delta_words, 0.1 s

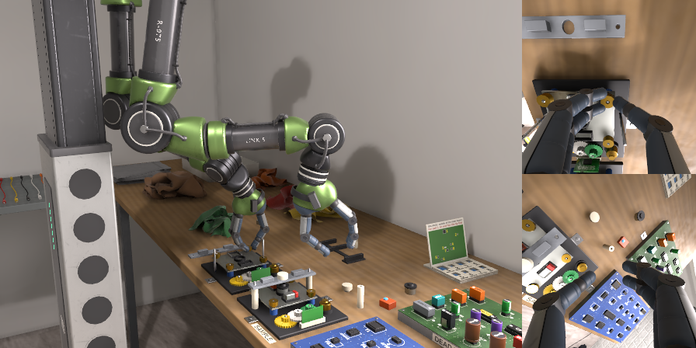R 150 382 1012, 41 91 -1, 91 -41 -9, 37, tips 0 -28 145, 12 27 146, -12 26 146. L -40 487 1297, -2 100 0, 93 2 37, 8, tips 0 14 145, 12 -12 146, -12 -12 146. Base. Camera 1330, 0 22 98, 100 2 0

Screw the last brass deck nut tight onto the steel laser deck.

R right 0 close 1t500500500i500500500m500501500 L up 1 cw 27 tipright 1 close 8t500489495i500507497m500508497 B500500500
